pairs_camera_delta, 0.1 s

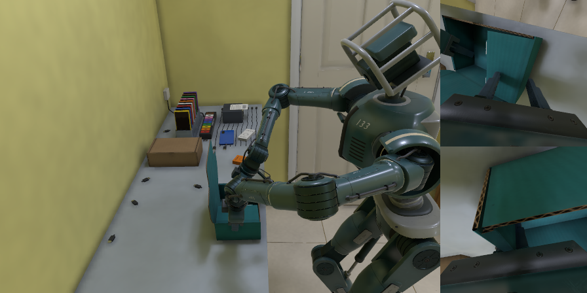R 49 189 1435, -43 78 45, -5 48 -88, 9. L 50 240 1217, 0 57 82, -4 82 -57, 56. Base. Camera 874, -7 -88 -48

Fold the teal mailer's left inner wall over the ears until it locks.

R: position x=+1 y=+5 z=+3 rotation rx=+0.0 ry=-0.3 rz=+0.4 grip=-9 | L: position x=-3 y=+7 z=+6 rotation rx=-8.4 ry=-2.9 rz=+4.5 grip=-4 | base forward=+0 left=+0 turn_left=+0.0
